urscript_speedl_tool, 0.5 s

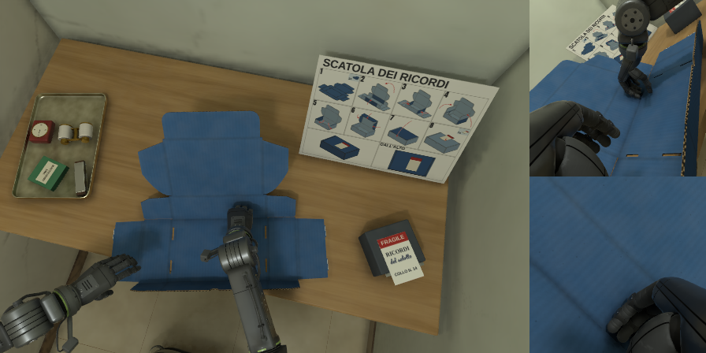R -86 969 206, -1 100 5, -6 -5 100, 27, tips 13 20 105, 18 59 105, 4 59 105, -10 60 102, -23 61 92. L -339 871 55, 20 96 18, -71 27 -65, 75, tips 12 4 104, 18 -83 105, 3 -83 105, -11 -83 103, -23 -82 89. Base. Camera 1769, -1 94 33, 100 1 0

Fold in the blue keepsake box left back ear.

speedl(in_tool([0.000, 0.000, 0.000, 0.00, 0.00, 0.00]), a=5) # right
rq_move(170) # right
set_thumb([0.000, 0.000, 0.000]) # right
set_index([0.000, 0.000, 0.000]) # right
set_middle([0.000, 0.000, 0.000]) # right
set_ring([0.000, 0.000, 0.000]) # right
set_little([0.000, 0.000, 0.000]) # right
speedl(in_tool([-0.064, 0.030, -0.008, -0.13, 0.02, 0.06]), a=5) # left
rq_move(19) # left
set_thumb([0.000, 0.000, 0.000]) # left
set_index([0.000, 0.000, 0.000]) # left
set_middle([0.000, 0.000, 0.000]) # left
set_ring([0.000, 0.000, 0.000]) # left
set_little([0.000, 0.000, 0.000]) # left
set_base([0.000, 0.000, 0.000])
